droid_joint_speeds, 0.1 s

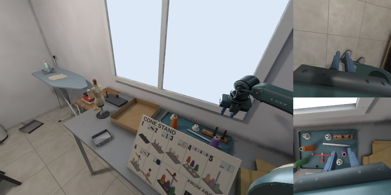R joints 32 86 -32 93 -109 78 50, 431 -581 1065, 25 -24 -94, -69 -72 1, 34. L joints -19 12 3 32 -89 12 -57, 60 353 487, 22 -1 -98, 49 -86 12, 15. Torso joints 498. Base. Camera 113 -30 1450, 81 -28 -51, -33 -95 0

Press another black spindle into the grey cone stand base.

[0.00, 0.01, 0.00, 0.02, 0.00, 0.01, 0.02, 0.69, 0.02, -0.01, 0.04, -0.04, 0.05, 0.02, -0.09, 0.86, 0.000, -0.015, -0.006, -0.02]
